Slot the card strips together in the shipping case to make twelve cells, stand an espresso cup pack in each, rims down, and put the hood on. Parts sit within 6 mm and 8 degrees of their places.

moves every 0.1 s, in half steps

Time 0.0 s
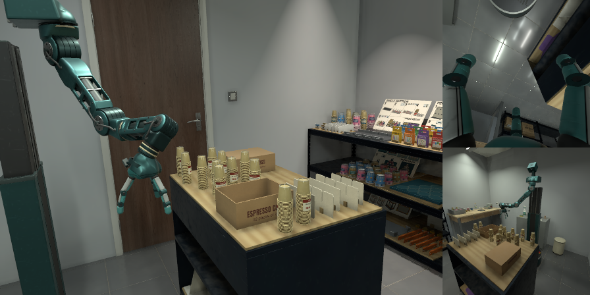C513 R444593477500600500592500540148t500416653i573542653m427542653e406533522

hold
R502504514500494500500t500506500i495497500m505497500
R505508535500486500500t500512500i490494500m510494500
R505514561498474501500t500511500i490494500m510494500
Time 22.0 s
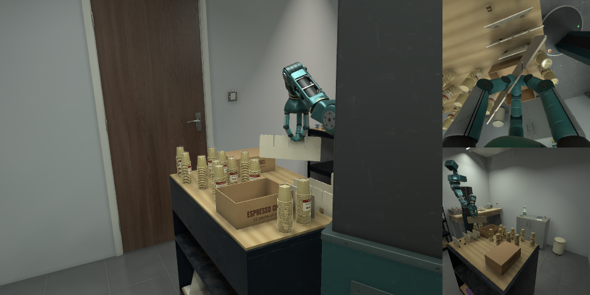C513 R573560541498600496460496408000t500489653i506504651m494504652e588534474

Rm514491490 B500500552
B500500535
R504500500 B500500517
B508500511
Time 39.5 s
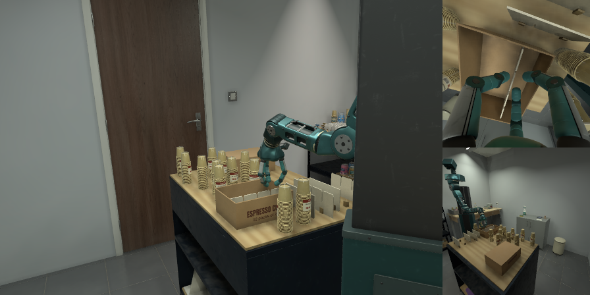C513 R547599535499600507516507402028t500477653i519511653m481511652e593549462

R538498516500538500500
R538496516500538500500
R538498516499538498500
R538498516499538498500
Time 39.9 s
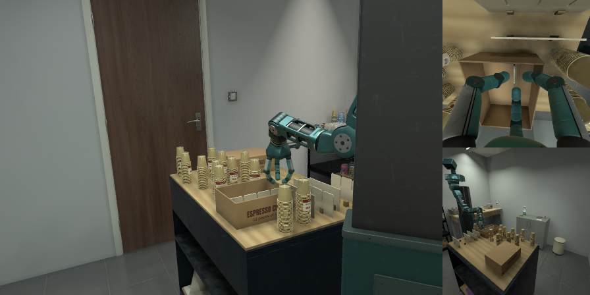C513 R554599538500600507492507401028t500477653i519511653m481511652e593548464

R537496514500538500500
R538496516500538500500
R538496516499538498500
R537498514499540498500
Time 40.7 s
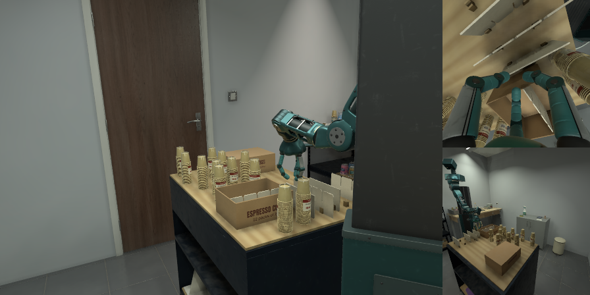C513 R571598544504600505438506422028t500477653i519511653m481511652e592545472

R538496516500538500500
R538496516500538500500
R537496514500538500500
R537498514500538500500
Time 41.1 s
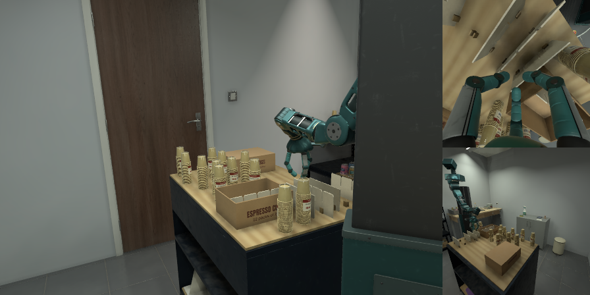C513 R579597548505600504419506442028t500477653i519511653m481511652e593542477

R534502513499536498500
R525508511499526498500
R514514507500512500500
R505512502500504500500
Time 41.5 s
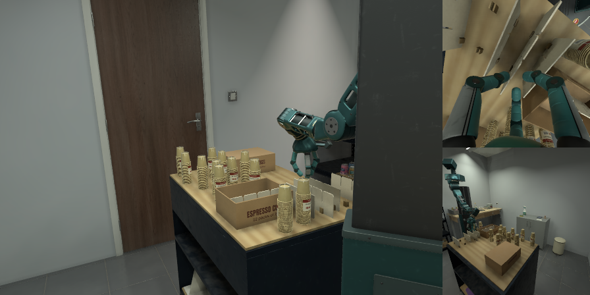C513 R584599550506600503409506458028t500477653i519511653m481511652e593540481

hold
hold
hold
hold
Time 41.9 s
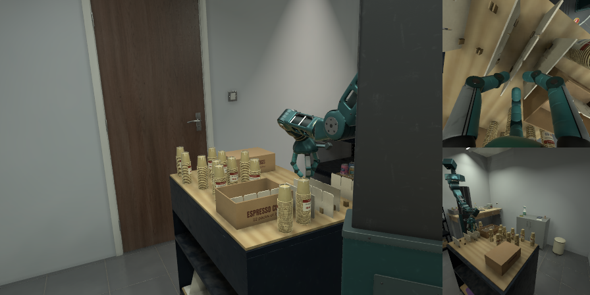C513 R584599550506600503409507459028t500477653i519511653m481511652e593539481

R500516500
R500534500t500503500i497498500m502499500
R500542500t500502499i497499499m502499499
R498538501t500506498i492495497m507496497
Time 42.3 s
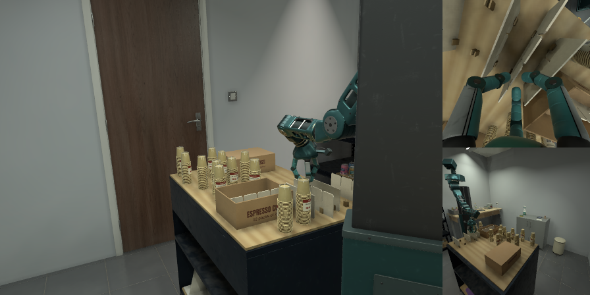C513 R584606550506600502409507458023t500480652i517510652m482510652e593539482

R500534500t500503500i498499500m503498500
R500528500t500504499i495497498m504498498
Rt500499501i501501501m498501501
R500504500t500501500i498499500m501499500
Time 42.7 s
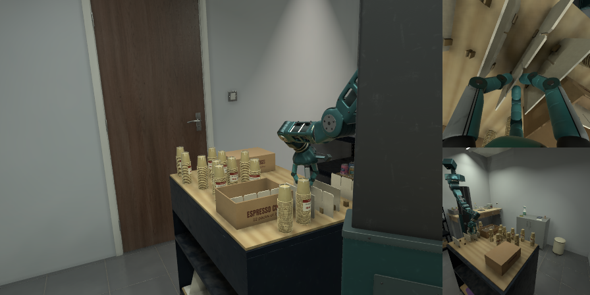C513 R584610550506600503409507458016t500483652i513508651m485508651e592538483

Rt500506498i493496497m507496498
Rt500503500i499500501m502499501
Rt500503501i498499501m501499501
Rt500501502m500500502
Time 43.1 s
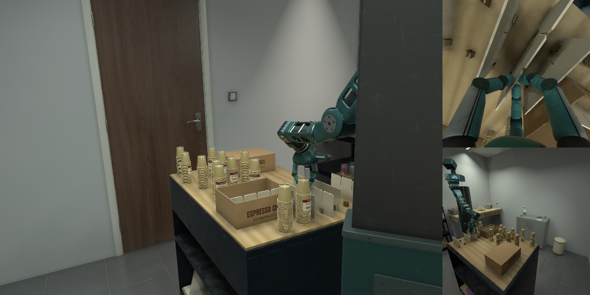C513 R584610550506600503409507458010t500486652i511506652m488507651e592538483

Rt500503501i497498501m502499501
Rt500505500i496498500m503498500
Rt500503500i498499500m504498500
Rt500500499i501500500m504498500
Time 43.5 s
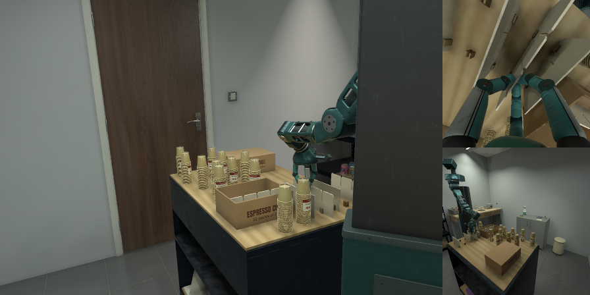C513 R584610550506600503409507458006t500489653i509505653m490506653e592538483

Rm505497500
Rt500500499m505497499
Rt500505498i494497497m505497497
Rt500511495i488493493m510494493
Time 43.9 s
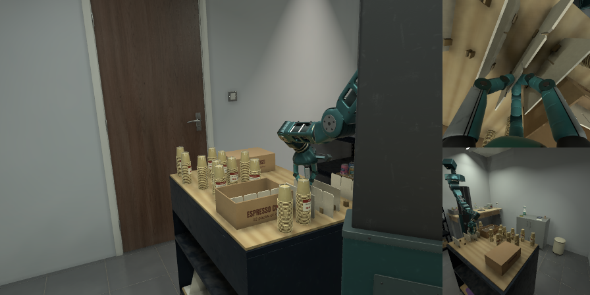C513 R584610550506600503409507458004t500487653i509505652m493504653e592538483

Rt500515493i483490490m515491489
Ri485492491
Rt500514493
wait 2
R500478500
R501454502
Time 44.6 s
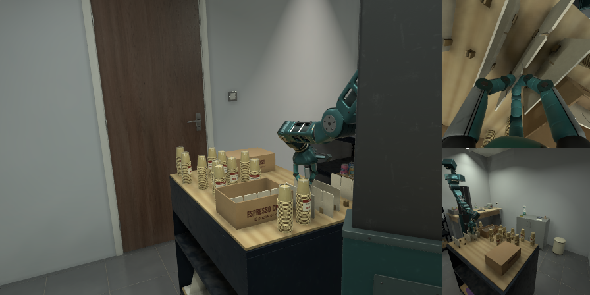C513 R584609550506600503409507459000t500489652i506504651m494504652e592538483

R501426502
R502408499
R499402498
R495410498
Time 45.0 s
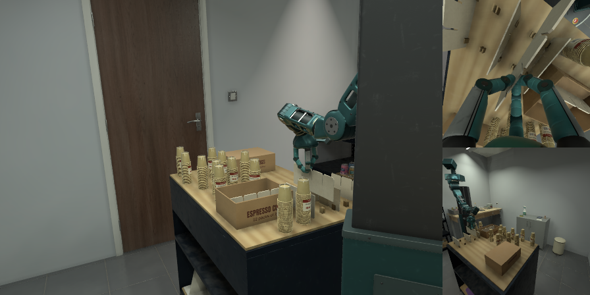C513 R584591550506600503409507459000t500489652i506504651m494504652e593539481

R486432498500494500500
R477456497500488500500
R469476494498478501500m513491490
R460484494498468501500m513491490
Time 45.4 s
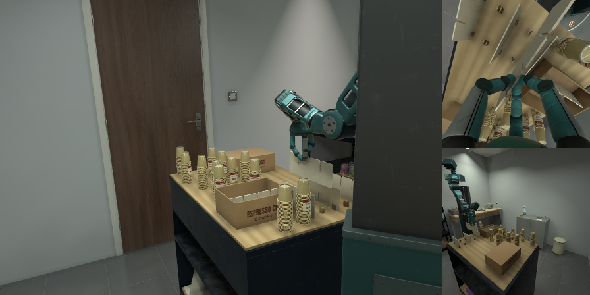C513 R580581549505600503413506451000t500489652i506504651m494504652e591539481

R455492492500462500500m513491490
R451498489500462500500m513491491
R449500489500464500500m513491491
R446500491500464500500m513491491
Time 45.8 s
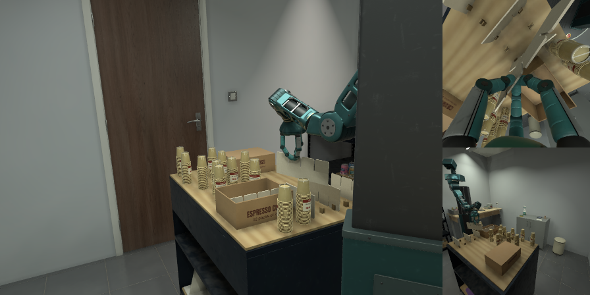C513 R570580547504600504429506430000t500489652i506504651m494504652e588540478

R447500493500462500500m513491491
R448500490501462502500m513491491
R449500489501462502500m513490491
R449500489500464500500m512490491
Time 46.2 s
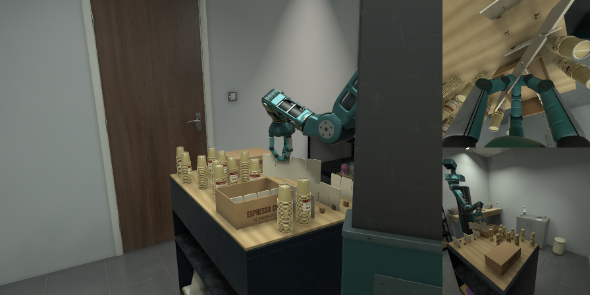C513 R559580546503600506451506413000t500489652i506504651m494504652e586540475

R448500490500464500500t499514492m512490491
R448500490501462502500m512490491
R448498490501462502500m512490491
R449500489500464500500t499514492m512490491
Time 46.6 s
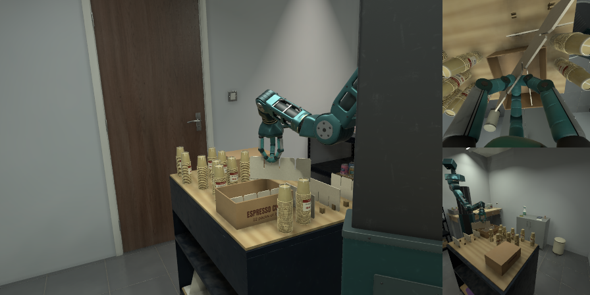C513 R548580544501600506476506403000t500489652i506504651m494504652e583540474

R448500490500464500500t499514492m512490491
R448500492501464502500t499514492m512490491
R448498492501462502500t499514492m512490491
R450498491500462500500t499514492m512490491
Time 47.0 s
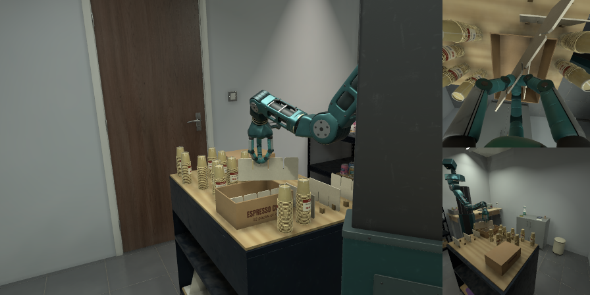C513 R537580542500600506502506400000t500489652i506504651m494504652e581539473

R448498490500464500500t499514492m512490491
R448500490499464503500t499514492i487493491m512490491
R448500490499462503500t499514492m512490491
R453500492501464502500t499514492m511490491
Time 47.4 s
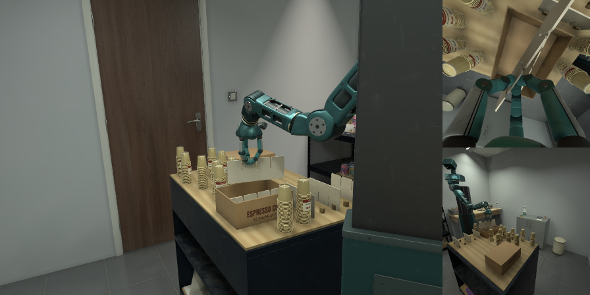C513 R526580540498600506529506404000t500489652i506504651m494504652e577537474

R464504492500474500500t499514492m511490491
R478510494500484500500t499514492m511490491
R490508498t499514492m511490492
Rt499515492i487493492m511490492
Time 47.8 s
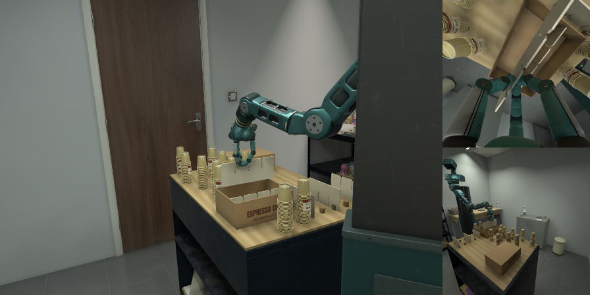C513 R521581539498600506542506409000t500489652i506504651m494504651e576536474

Rt499515492m511490492
Rt499515492m511489492
Rt500513493i486492491m515491490
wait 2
R497510499502498495500
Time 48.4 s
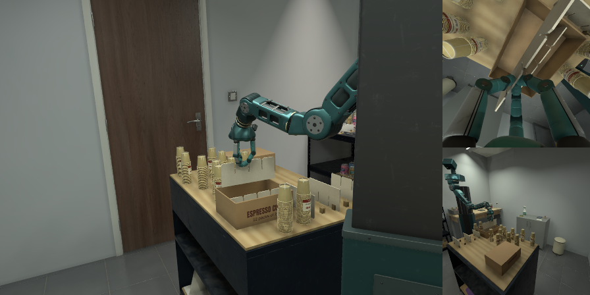C513 R521581539497600506541506409000t500489652i506504651m494504652e576536474

R495520498504498489500
R493522499504498489500
R493520499503500492500
R495518498
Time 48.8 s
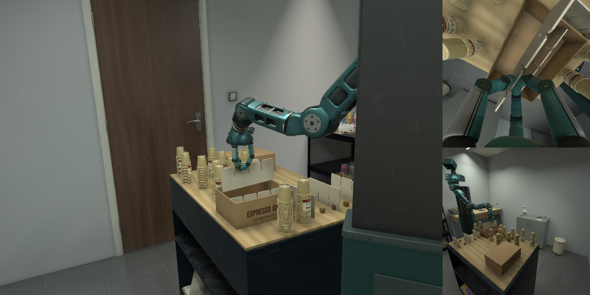C513 R520585539504600508543506410000t500489652i506504651m494504652e573535474

R497516497501500502500
R500516500500500504500
R503522501498500505500
R507530501498500505500
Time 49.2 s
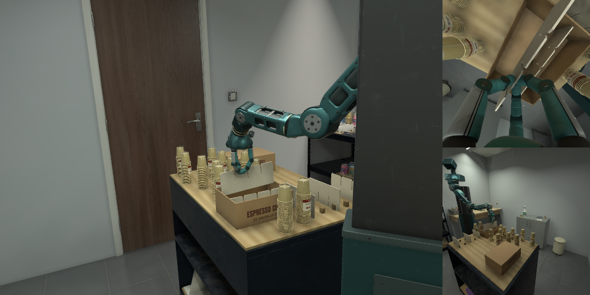C513 R519589539502600508542506410000t500489652i506504651m494504652e574535474

R508540503496500506500
R505550502
R503556501499500503500
R502558499
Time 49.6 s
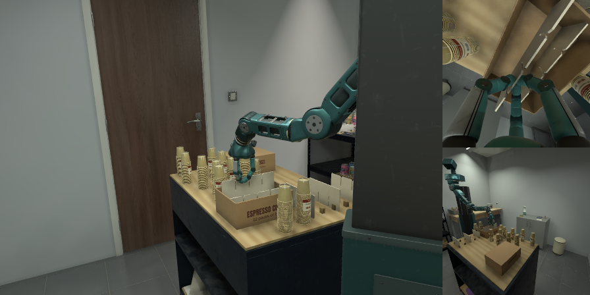C513 R520599539499600506542505410000t500489652i506504651m494504652e575536474

R500554500
R500540500
R500526500
R501516502
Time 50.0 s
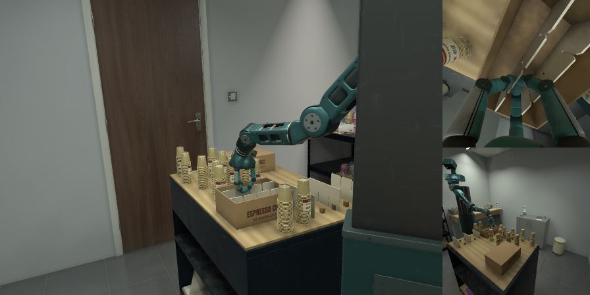C513 R520608539499600506542506410000t500489652i506504651m494504652e574535475

R500512500
R500508500
hold
hold
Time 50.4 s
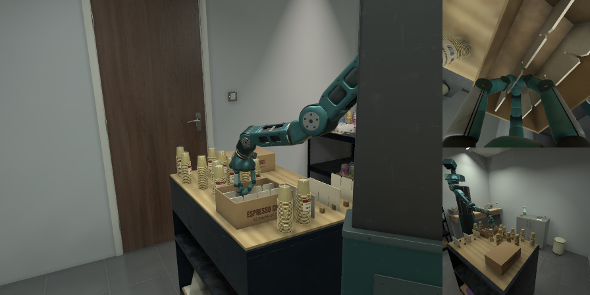C513 R520610539499600506542506410000t500489652i506504651m494504652e574534476

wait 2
Rt500507497i493496496m507496496
Rt500500501i499500500m501500500
Rt500499500i501500500m499500500
Rt500499500i501501500m499501500
Rt500499499i502501500m498501500
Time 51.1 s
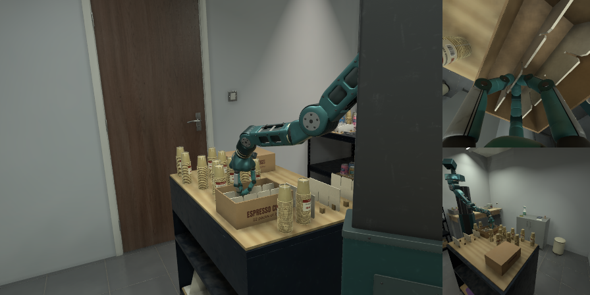C513 R520610539499600506542506410004t500487653i508504652m493504652e574534476

Rt500498499i503501500m497501500
Rt500498499i503502500
Rt500498499
Rt500499500i502501500m497502500
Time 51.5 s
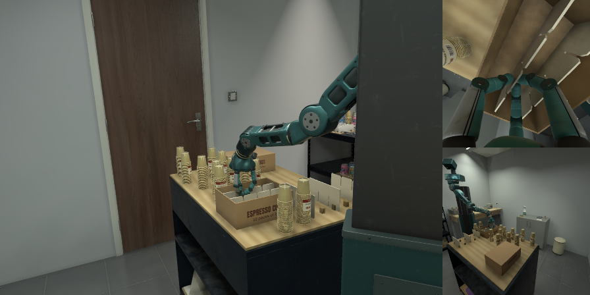C513 R520610539499600506542506410009t500485652i510506652m490506652e574534476

Ri502501500
Ri502501501
hold
R501500497
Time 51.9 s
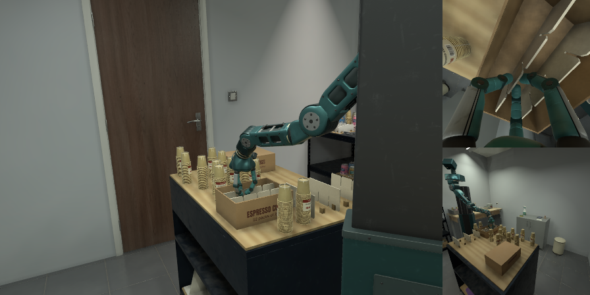C513 R520610539499600506542506410013t500484652i513507652m488507652e574534476

Rm499501500
hold
R500498500
hold
